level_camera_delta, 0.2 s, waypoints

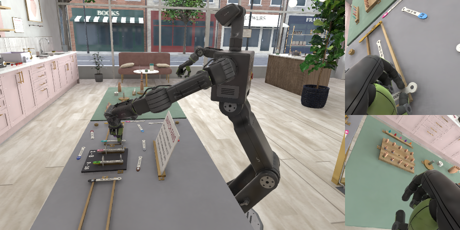R 85 293 1732, -1 100 0, -98 -1 19, 8, tips 18 30 107, 18 63 108, 6 43 74, -10 41 66, -21 39 60. L -275 549 1161, 1 100 0, 13 0 -99, 2, tips 18 -34 107, 19 -56 108, 7 -45 67, -10 -41 59, -22 -40 54. Base. Camera 561, 1 32 95, 100 -2 0

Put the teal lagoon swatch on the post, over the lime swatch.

R500500500500500500499t500499500i500500500m500500500r500500500l501500499 L500478496500500500498t500497499i500503498m500500500r500500500l501500500 B500500500
